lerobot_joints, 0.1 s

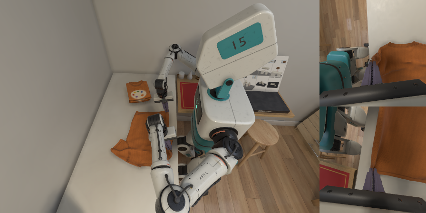R joints 98 47 -107 126 -80 82 -19, 299 -178 823, -21 -2 -98, 97 9 -21, 3. L joints 108 45 -100 126 119 -87 -4, 274 153 911, -29 -2 -96, 95 14 -29, 2. Torso joints 288. Base. Camera 309 506 1675, 4 -64 -77, -100 -8 1
{"right_j1.pos": 98.3, "right_j2.pos": 47.4, "right_j3.pos": -106.9, "right_j4.pos": 125.9, "right_j5.pos": -79.9, "right_j6.pos": 81.7, "right_j7.pos": -19.2, "right_grip.pos": 3, "left_j1.pos": 107.7, "left_j2.pos": 45.5, "left_j3.pos": -99.7, "left_j4.pos": 126.0, "left_j5.pos": 118.5, "left_j6.pos": -87.4, "left_j7.pos": -4.0, "left_grip.pos": 2, "t1.pos": 287.6, "forward.pos": 0.0, "left.pos": 0.0, "turn_left.pos": 0.0}

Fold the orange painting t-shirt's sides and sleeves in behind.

{"right_j1.pos": 98.2, "right_j2.pos": 47.2, "right_j3.pos": -106.7, "right_j4.pos": 124.7, "right_j5.pos": -79.0, "right_j6.pos": 82.2, "right_j7.pos": -20.3, "right_grip.pos": 0, "left_j1.pos": 107.3, "left_j2.pos": 45.0, "left_j3.pos": -99.6, "left_j4.pos": 124.5, "left_j5.pos": 119.0, "left_j6.pos": -88.0, "left_j7.pos": -4.9, "left_grip.pos": 0, "t1.pos": 287.6, "forward.pos": 0.0, "left.pos": 0.0, "turn_left.pos": 0.0}
